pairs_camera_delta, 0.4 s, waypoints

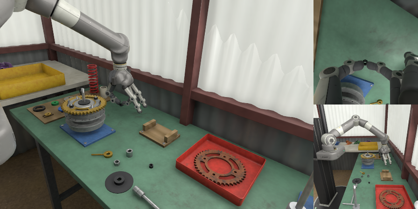R -172 -2 997, -4 90 44, 94 18 -27, 6, tips 0 -17 159, 30 111 168, 0 12 160, -30 109 169. Base. Camera 1243, 5 -90 -44

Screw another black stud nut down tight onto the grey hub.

position x=-14 y=-77 z=-50 rotation rx=-1.8 ry=+26.7 rz=+13.0 grip=-6 thumb thumb_x=+0 thumb_y=+9 thumb_z=-5 index index_x=+0 index_y=-9 index_z=+5 middle middle_x=+0 middle_y=-14 middle_z=-8 ring ring_x=+0 ring_y=-8 ring_z=+5 | base forward=+0 left=+0 turn_left=+0.0
